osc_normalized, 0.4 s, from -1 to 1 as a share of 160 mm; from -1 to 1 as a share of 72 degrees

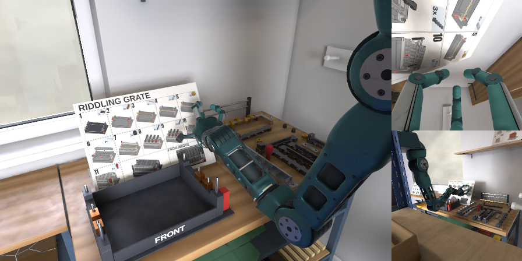R 622 144 199, 97 -11 22, -25 -28 93, 35, tips 0 -26 152, 22 12 152, -23 13 152. Base. Camera -205 324 562, 87 -15 -46, -18 -98 -1

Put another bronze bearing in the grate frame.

[0.195, -0.080, 0.008, -0.364, -0.099, 0.001, 0.53, 0.000, 0.000, 0.000, 0.000, 0.000, 0.000, 0.000, 0.000, 0.000, 0.000, 0.000, 0.000]
